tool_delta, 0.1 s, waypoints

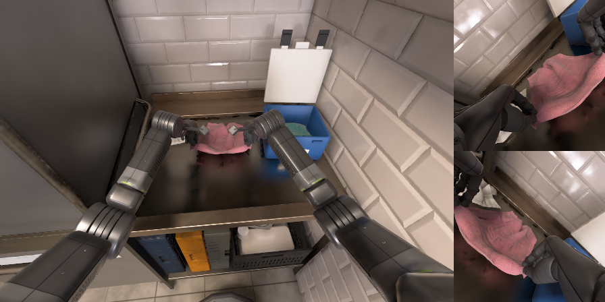R 84 541 569, -2 100 9, -19 -9 98, 0, tips 14 41 125, 22 51 126, 2 49 125, -13 47 122, -27 49 110. L -134 542 572, 2 100 9, -18 10 -98, 0, tips 16 -40 125, 23 -53 127, 8 -50 127, -12 -47 122, -28 -49 110. Base. Head -6 46. Camera 1476, 0 72 70, 100 0 0

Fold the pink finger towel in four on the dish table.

R504499430494504497500t506537480i497478489m503490494r500500500l500500500 L498511429506502492500t503462479i496524489m497513493r500499500l500500500 B500500500 E505500
